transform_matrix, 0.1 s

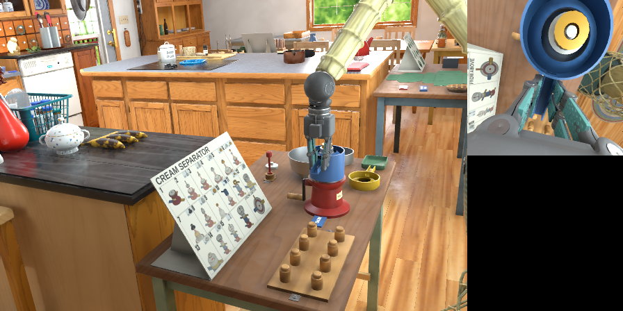R 585 35 194, 0 0 -100, -100 -4 0, 22. Base. Camera 206 1205 668, 47 -82 -34, -88 -48 -7
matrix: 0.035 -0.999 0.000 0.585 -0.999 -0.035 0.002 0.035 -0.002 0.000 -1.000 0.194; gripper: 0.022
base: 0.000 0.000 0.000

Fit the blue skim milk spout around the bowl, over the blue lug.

matrix: 0.035 -0.999 0.002 0.585 -0.999 -0.035 -0.001 0.035 0.001 -0.002 -1.000 0.190; gripper: 0.000
